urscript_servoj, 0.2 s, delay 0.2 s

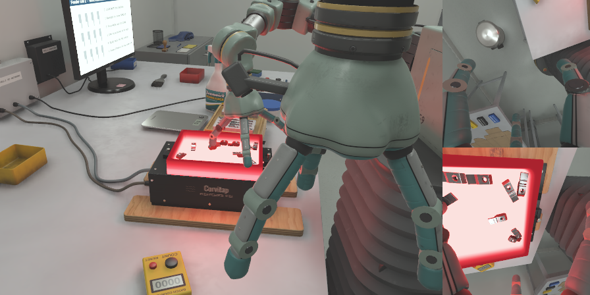R joints 107 30 -111 104 -89 86 73, 437 -102 148, -20 13 -97, -81 53 24, 142, tips 0 -109 127, 96 56 128, -93 54 131. L joints 135 65 -110 105 -117 135 -100, 398 390 326, 0 0 -100, 0 -100 0, 142, tips 0 82 147, 71 -41 147, -71 -41 147. Torso joints 312. Base. Camera 477 626 517, 4 -89 -45, -100 -5 2
servoj([1.8705, 0.5304, -1.9295, 1.8161, -1.5565, 1.5090, 1.2788]) # right
rq_move(0) # right
set_thumb([0.000, -0.109, 0.127]) # right
set_index([0.096, 0.056, 0.128]) # right
set_middle([-0.093, 0.054, 0.131]) # right
servoj([2.3620, 1.1375, -1.9204, 1.8291, -2.0365, 2.3479, -1.7514]) # left
rq_move(0) # left
set_thumb([0.000, 0.082, 0.147]) # left
set_index([0.071, -0.041, 0.147]) # left
set_middle([-0.071, -0.041, 0.147]) # left
set_torso([0.312])
set_base([0.000, 0.000, 0.0000])

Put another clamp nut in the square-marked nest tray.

servoj([1.9423, 0.5293, -1.9069, 1.7960, -1.5161, 1.5837, 1.2715]) # right
set_index([0.096, 0.055, 0.128]) # right
set_middle([-0.095, 0.055, 0.129]) # right
servoj([2.3628, 1.1382, -1.9203, 1.8302, -2.0366, 2.3484, -1.7514]) # left
set_base([0.000, 0.000, -0.0002])
